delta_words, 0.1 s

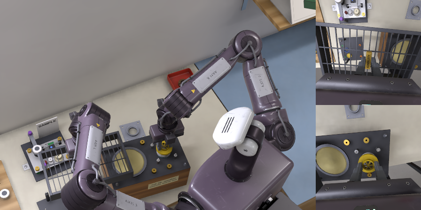R 129 1607 959, 0 100 0, 94 0 35, 32. L -141 1557 863, 0 100 0, 94 0 34, 14. Base. Camera 1802, 5 82 58, 100 -7 0

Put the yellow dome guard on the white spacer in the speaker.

R down 14 tipaway 0 close 3 L up 1 close 14 B500500500
